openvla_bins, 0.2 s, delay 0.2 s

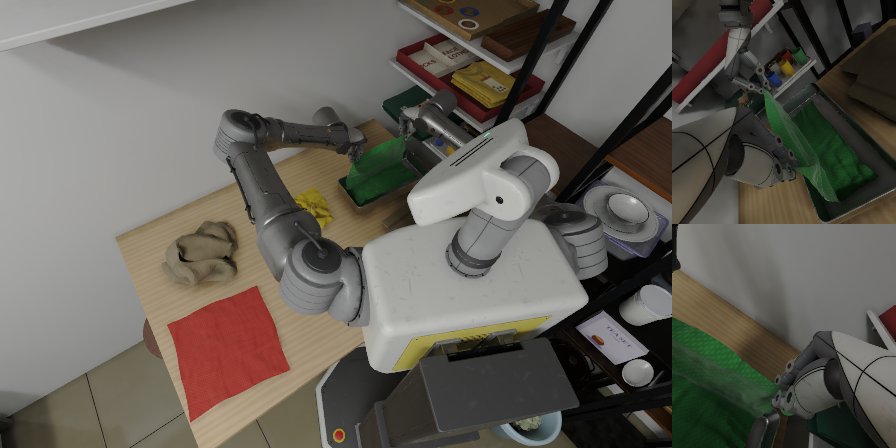R 260 -329 1327, -1 56 83, -52 -71 48, 0, tips 17 43 135, 26 53 135, 6 52 136, -11 51 131. L 60 -235 1260, -6 51 86, -83 45 -33, 0, tips 18 -47 135, 28 -56 136, 6 -55 136, -11 -52 131. Base. Camera 1087, 2 -56 -83

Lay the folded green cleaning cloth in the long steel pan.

131 137 130 128 128 128 1 128 128 128 128 128 128 128 128 128 128 128 128 132 137 130 128 128 128 0 128 128 128 128 128 128 128 128 128 128 128 128 128 128 128
